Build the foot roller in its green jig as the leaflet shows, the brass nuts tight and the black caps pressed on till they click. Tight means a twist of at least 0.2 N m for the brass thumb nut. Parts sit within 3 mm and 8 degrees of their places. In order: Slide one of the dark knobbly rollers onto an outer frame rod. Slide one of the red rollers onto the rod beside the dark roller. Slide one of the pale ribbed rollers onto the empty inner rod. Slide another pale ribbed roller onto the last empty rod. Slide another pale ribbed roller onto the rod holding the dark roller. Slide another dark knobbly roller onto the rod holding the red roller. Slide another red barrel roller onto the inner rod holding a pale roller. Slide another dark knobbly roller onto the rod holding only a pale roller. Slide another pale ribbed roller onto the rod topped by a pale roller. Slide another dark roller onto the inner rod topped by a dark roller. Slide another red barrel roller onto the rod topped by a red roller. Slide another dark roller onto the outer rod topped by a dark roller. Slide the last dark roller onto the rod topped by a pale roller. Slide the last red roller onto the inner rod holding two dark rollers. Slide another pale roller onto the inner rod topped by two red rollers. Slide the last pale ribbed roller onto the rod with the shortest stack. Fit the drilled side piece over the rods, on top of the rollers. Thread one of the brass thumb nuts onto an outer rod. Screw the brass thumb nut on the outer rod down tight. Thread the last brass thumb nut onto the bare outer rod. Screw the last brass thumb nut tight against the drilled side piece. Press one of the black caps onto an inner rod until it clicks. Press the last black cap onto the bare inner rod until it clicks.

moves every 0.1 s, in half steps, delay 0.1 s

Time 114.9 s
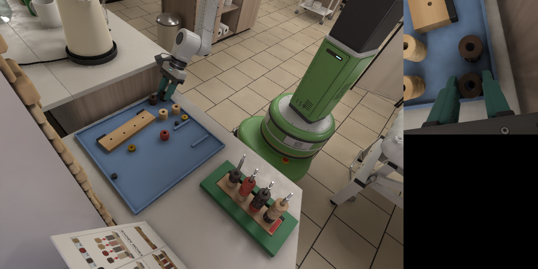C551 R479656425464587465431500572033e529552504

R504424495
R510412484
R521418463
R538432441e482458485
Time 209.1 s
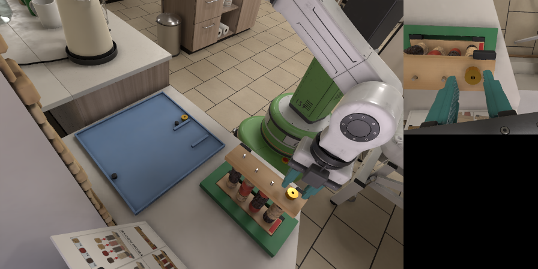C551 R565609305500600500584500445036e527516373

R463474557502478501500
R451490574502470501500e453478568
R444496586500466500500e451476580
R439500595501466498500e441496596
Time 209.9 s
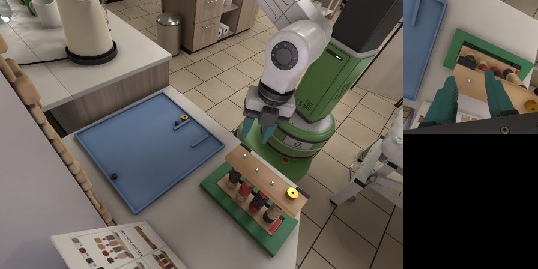C551 R541605340500600500599500487039e506509409

R441532590500466500500e475504589
R442540586500464500500e482508583
R446548583500464500500e485516578
R446554583500464500500e489520574
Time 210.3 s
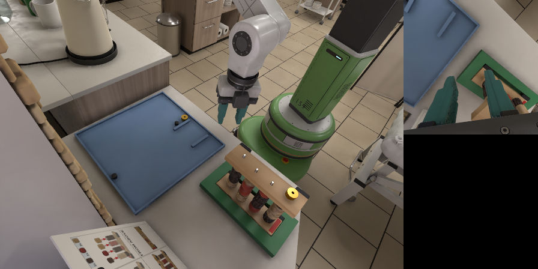C551 R530612356500600499600500509039e503510423

R446560581502464501500
R447564579502466501500
R449564578500466500500
R449564580500466500500e498542573
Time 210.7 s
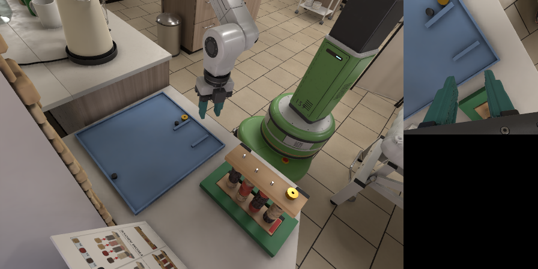C551 R519625373500600500594500535039e500516439

R449566578500466500500e501558583
R450564576499466502500e507568589
R453560575499468502500e514568588
R459552562500472500500e517566574
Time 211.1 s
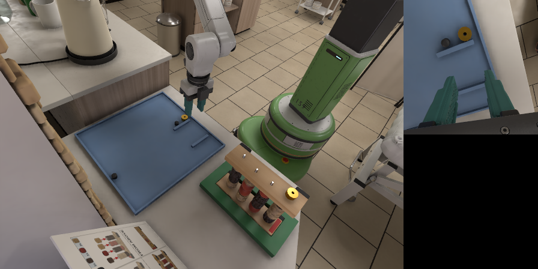C551 R508639389500600500582500557039e501527456

R469542546500478500500e519558562
R479536529499484502500e514546539
R487540519e511546523
R494534511e509544512
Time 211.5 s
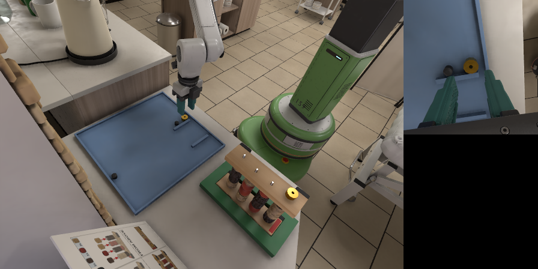C551 R502649398500600499573500568039e504539469

R499516504e506524508
R500504500
hold
hold
R497506503510500508500
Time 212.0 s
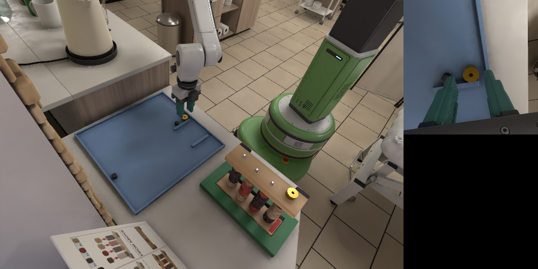C551 R502652399500600500573501568039e505545470

R494512504518500515500
R494514504521500520500e493530466
R495516507519500519500e501544479
R499520504513500511500e503540486
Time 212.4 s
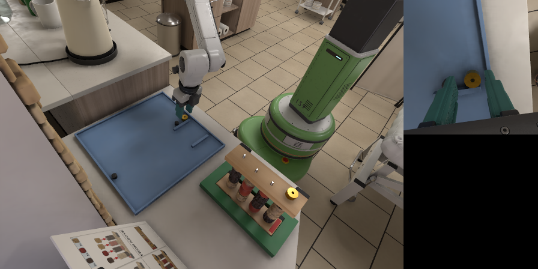C551 R501654400491599510573500568039e504548465

R500522500505500504500
R500514500
hold
R500500500
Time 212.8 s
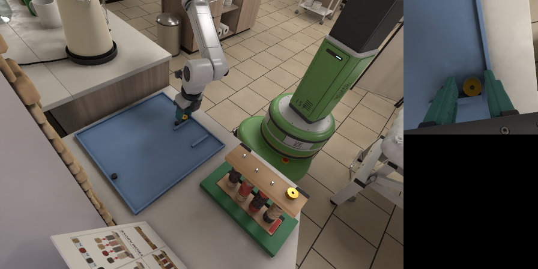C551 R501658400486598515573500568039e504554463

R500500500500500500473
hold
hold
hold
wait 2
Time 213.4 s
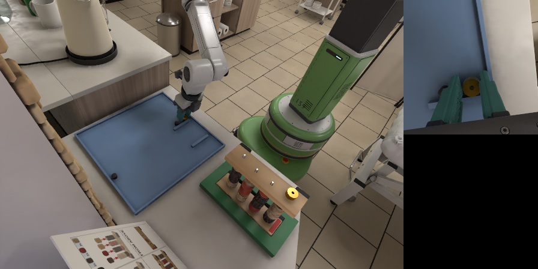C551 R501658400486598515573500568026e504554463

hold
hold
R500474500
R501448498
R508432488
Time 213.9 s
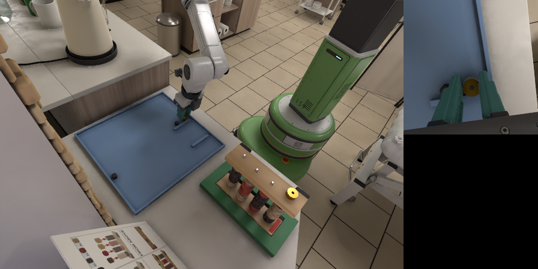C551 R501653400486598515573500568026e504551464

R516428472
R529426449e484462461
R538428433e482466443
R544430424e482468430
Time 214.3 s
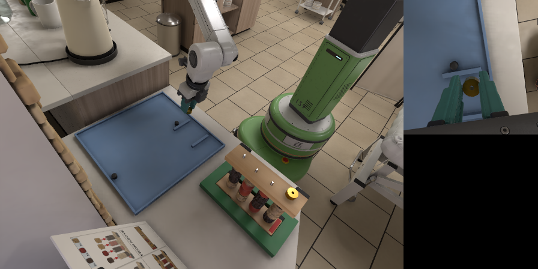C551 R505639392486598515573500568026e502544461

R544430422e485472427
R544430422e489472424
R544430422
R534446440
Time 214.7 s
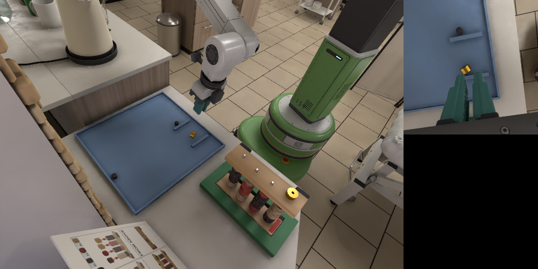C551 R515623374486598515573500568012e499536442

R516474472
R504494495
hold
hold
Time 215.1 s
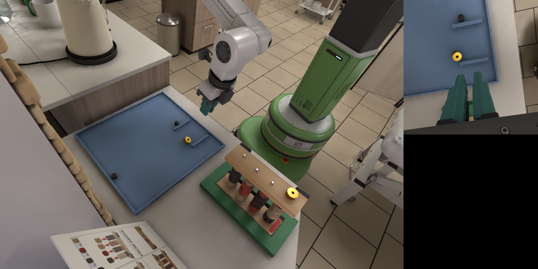C551 R518619370486598515573500568012e498535438

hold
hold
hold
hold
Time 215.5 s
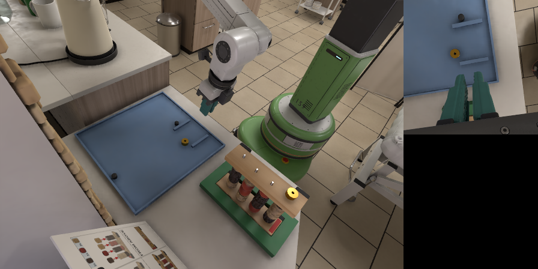C551 R517619370486598515573500568012e498535439

R492520497493486491527
R482542496484470479500
R476560496479458469500
R472566494477452464500
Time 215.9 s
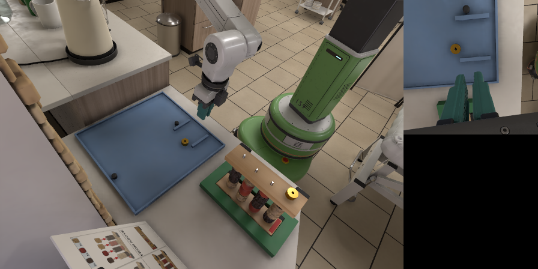C551 R514627370497600505559498581012e499541447

R470568494477450462500
R472568496480450461500
R473568499485450459500
R471564503489450458500
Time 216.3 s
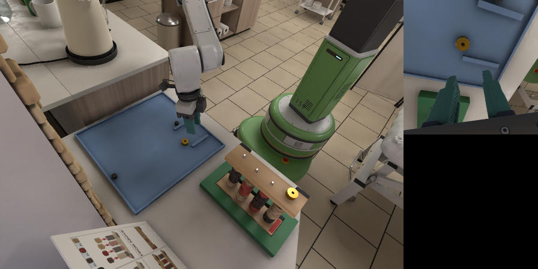C551 R509640369523597495530498595038e501549452

R478552503491456465500
R484540503493466472500
R491522501496482486500
R496508499499494496500
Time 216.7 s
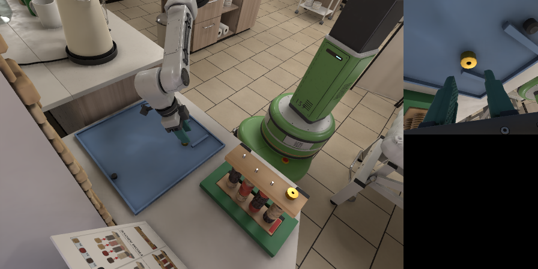C551 R505651369547588499502500600039e503562443

R500498500500498500500
hold
hold
R499516502e501504496
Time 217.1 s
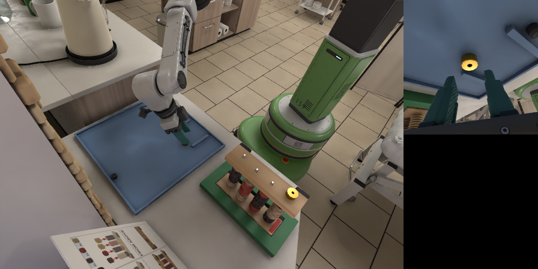C551 R505651369547588500501500600039e503562443

R499532502e503514491
R500538500e506520489
R501534498e507520487
R500522500
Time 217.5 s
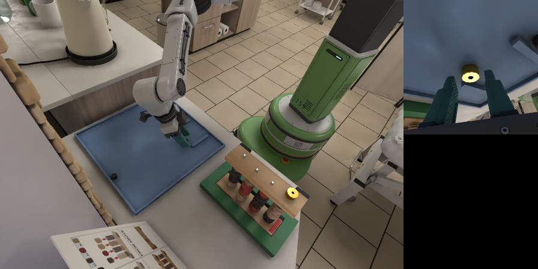C551 R504657369547588500501500600039e503564441

hold
hold
R500498500500500500473
hold
hold
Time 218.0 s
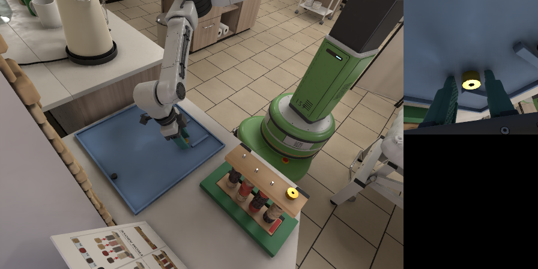C551 R504659369547588500501500600039e504566440

hold
hold
hold
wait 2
R500484500499500502500
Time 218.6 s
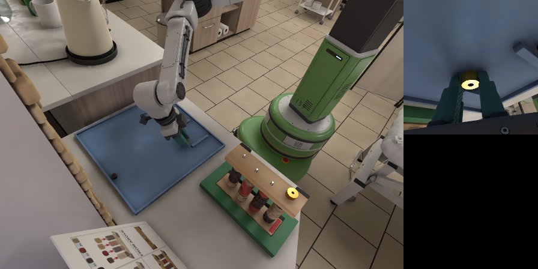C551 R504659369547588500501500600025e504566440

R498470499500500506500
R492474499500500519500
R490488499500500530500
R489494496500500536500e490466509
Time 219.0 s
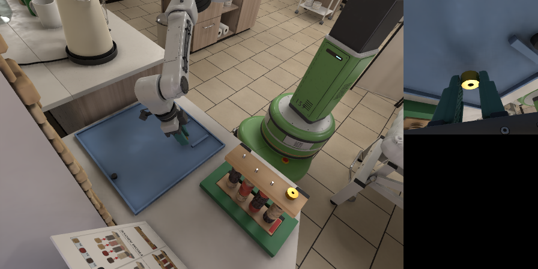C551 R504655369541591500501500600025e503562442

R486494497499500538500e491466507
R486494497499500538500e494472506
R486496497499500538500e496482501
R487498495499500538500
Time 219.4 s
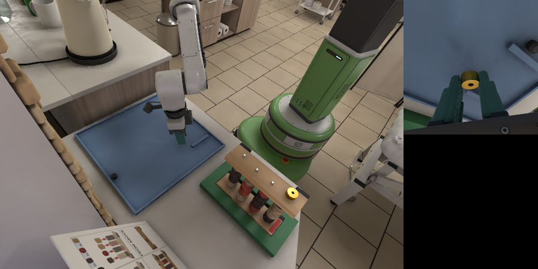C551 R501654369515599500501500600025e501556444

R486498497499500538500
R486498497502500537500
R486500497502500537500
R486500497499500538500
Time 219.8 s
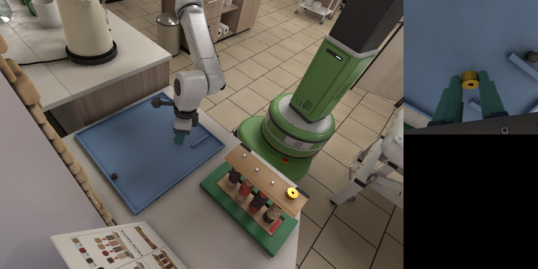C551 R498653368488599500501500600025e501555443

R488500498499500538500
R488502498499500538500
R489502496499500538500
R489502496501500539500
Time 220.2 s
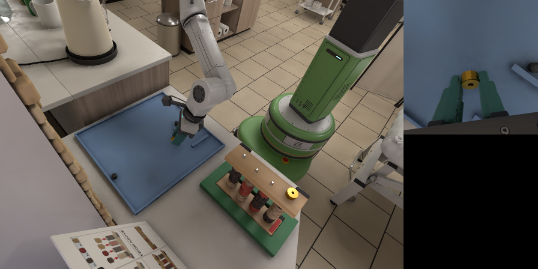C551 R495654367458591500501500600025e502560439

R486502497501500539500e512538477
R488504498499500538500e519554488
R490502499499500538500e524562493
R492504499501500534500e525560494
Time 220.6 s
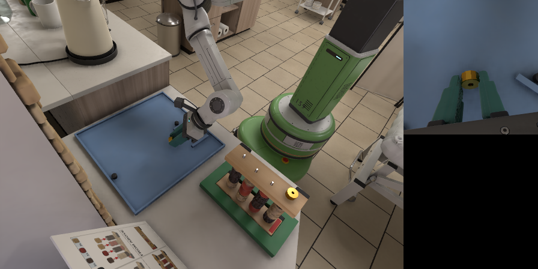C551 R492654367438578500501500600025e504567436

R494506498501500528500e520546490
R496514499500500517500
R498520499e513526498
R497514501e511518506
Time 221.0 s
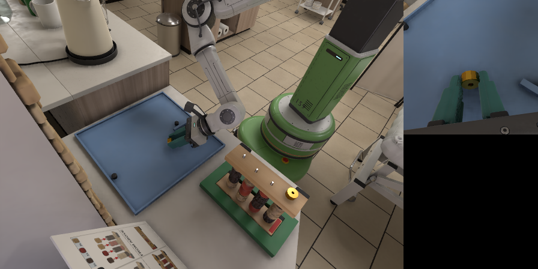C551 R491656366423564501501500600025e509577434

hold
hold
hold
R500500500500500500511
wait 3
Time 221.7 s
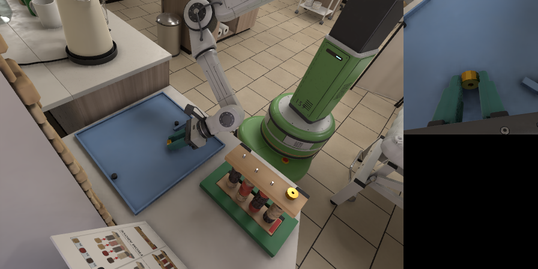C551 R491658366423564501501500600025e510579435

hold
hold
hold
hold
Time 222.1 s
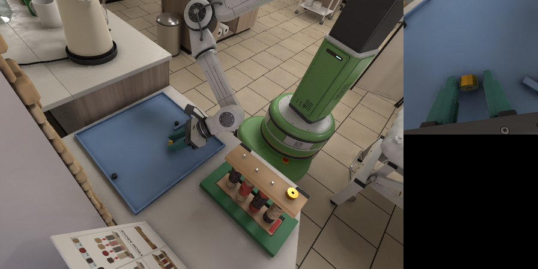C551 R491658366423564501501500600036e510579435

R501500498500500483504
R501498498501500468500
R498496499500500464500
R499496497498500463500
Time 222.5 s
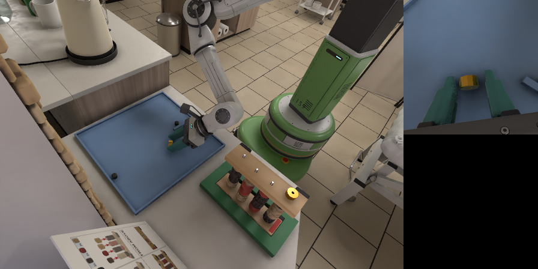C551 R491658366433574501501500600040e508575439

R499494497498500463500
R501496498501500462500
R501496498501500462500
R501496498501500462500
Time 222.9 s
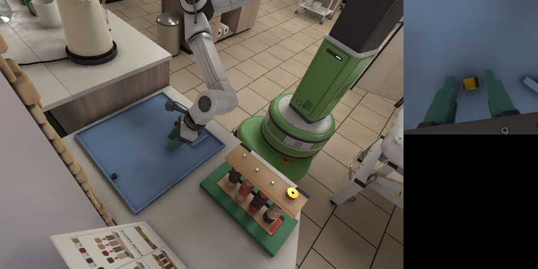C551 R490657366456590501501500600040e506570443

R500496500498500463500
R500498500498500463500
R500500500501500462500
R500500500501500462500
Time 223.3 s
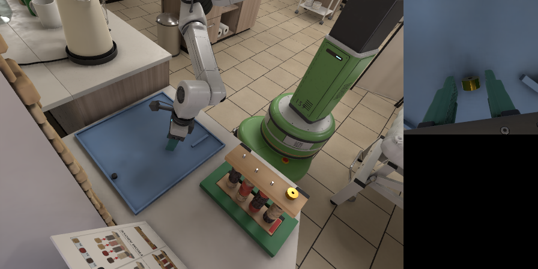C551 R490657366478598500501500600040e505567445

R500500500500500464500
R500500500500500464500
R503502499501500462500
R502504501501500462500
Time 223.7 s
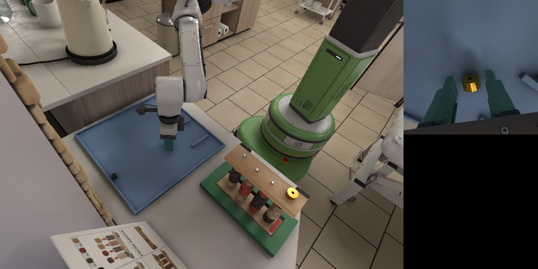C551 R490657365508600500501500600040e504566442

R502504501498500463500
R500504500498502463500
R499504502500500464500e504512457
R502504501501500466500
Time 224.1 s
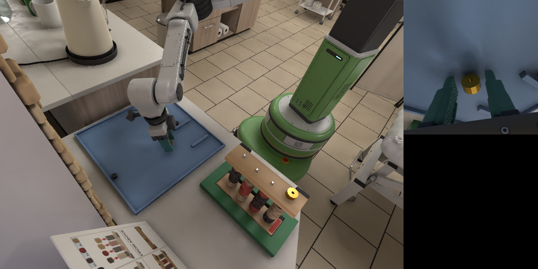C551 R491658366532595499501500600040e505568438

R502500501501500479500
hold
hold
R500500500500500500472
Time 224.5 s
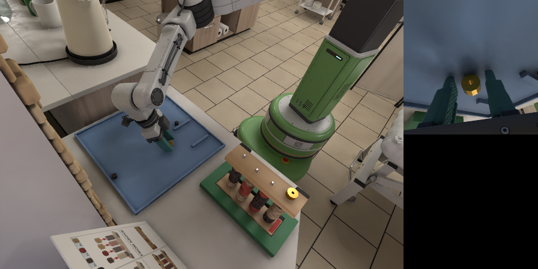C551 R491659366547588500501500600040e506570431

hold
hold
hold
hold
hold
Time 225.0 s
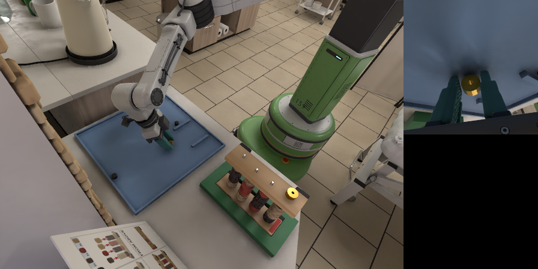C551 R491659366547588500501500600024e506570431

hold
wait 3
R500492500500500506500
R500484500500500517500
R499484502501500528500
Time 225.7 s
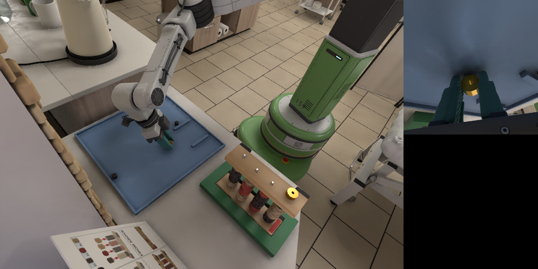C551 R491658365545589500501500600024e506569432

R500492500501500534500
R500496500499500538500e491474533
R498496499499500538500
R500494500499500538500
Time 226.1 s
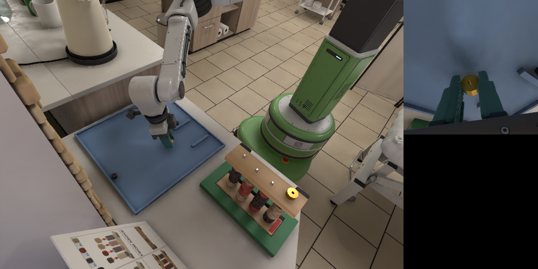C551 R491656366523597500501500600024e504564440

R500496500499500538500
R500496500501500540500
R498498499501500540500
R498498499501500539500
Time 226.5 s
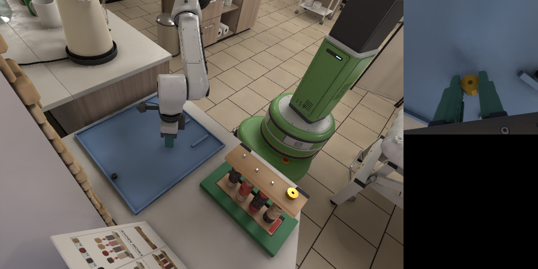C551 R490656366495600500501500600024e503562443

R500498500499500538500
R500498500499500540500
R500500500501500540500
R500502500501500539500
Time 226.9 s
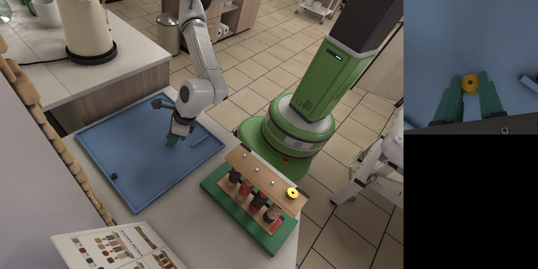C551 R490655366467594500501500600024e504564443

R500502500501500539500
R499500502501500540500
R500502500501498540500
R500502500501500539500
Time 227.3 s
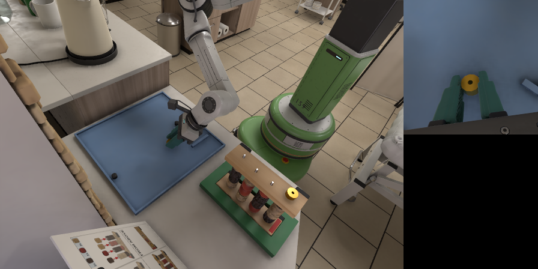C551 R490655365441581501501500600024e505570439

R500502500500500536500e517536474
R502508501500500523500e519540494
R502516501499500508514e516534503
Re509518503
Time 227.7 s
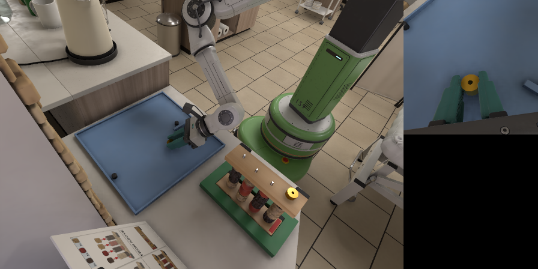C551 R490656365424565501501500600024e509577434

R500504500500500500500
hold
hold
hold
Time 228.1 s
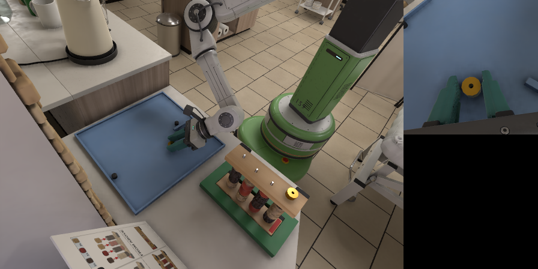C551 R490658365423564501501500600037e510579435

hold
hold
R498482499501498496500
R498468499504492489500
R498474499508480471500
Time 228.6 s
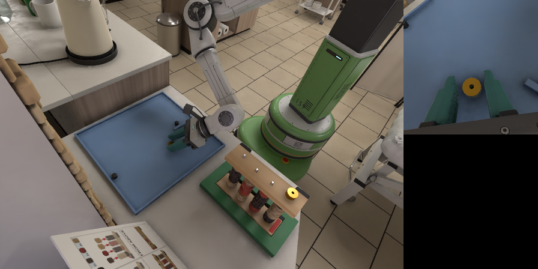C551 R490656365425566500500499600038e510578435

R501490498515470452500
R501496498517464445500
R503496499516462442500
R506496502517462440500
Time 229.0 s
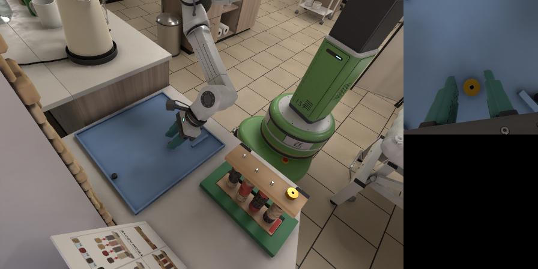C551 R490654365456590494473493596038e503561443

R506494502517464440500
R504490499515466444500
R502490501513470452500
R502492501508482471500
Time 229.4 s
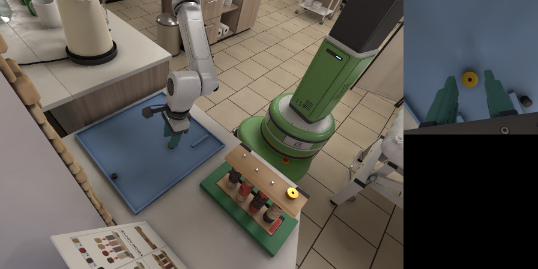C551 R491653365491600498450497587038e500550440

R502496501502494488500
R502498501
R500500500500500500500
hold
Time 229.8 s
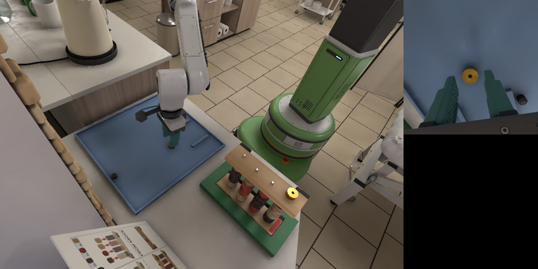C551 R491652365500600499446501584038e499547438

R502508501
R506524500
R506536500
R504538499
